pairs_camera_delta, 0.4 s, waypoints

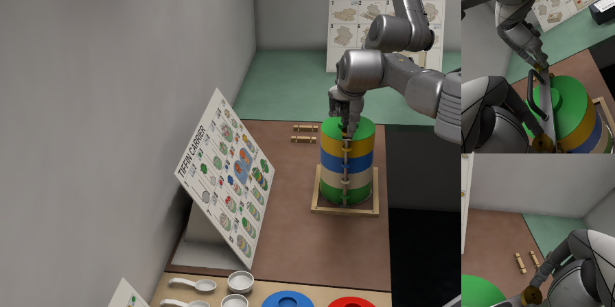R 311 -148 1530, 7 84 53, -48 -44 76, 10, tips 16 32 134, 21 68 136, 7 48 68, -11 47 60. L 279 -59 1393, 7 85 53, 14 52 -85, 10, tips 15 -32 134, 16 -68 135, 7 -48 68, -11 -47 60. Base. Camera 950, -7 -85 -53

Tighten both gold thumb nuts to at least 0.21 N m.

R: position x=-1 y=+2 z=-1 rotation rx=+0.1 ry=-0.1 rz=-0.3 grip=-10 thumb thumb_x=+2 thumb_y=+24 thumb_z=-8 index index_x=+0 index_y=-24 index_z=-10 middle middle_x=+0 middle_y=+0 middle_z=+0 ring ring_x=+0 ring_y=+0 ring_z=+0 | L: position x=-1 y=-1 z=+1 rotation rx=+0.0 ry=+0.0 rz=-0.1 grip=-10 thumb thumb_x=+2 thumb_y=-24 thumb_z=-8 index index_x=+5 index_y=+24 index_z=-9 middle middle_x=+0 middle_y=+1 middle_z=+1 ring ring_x=+0 ring_y=+0 ring_z=+0 | base forward=+0 left=+0 turn_left=+0.0
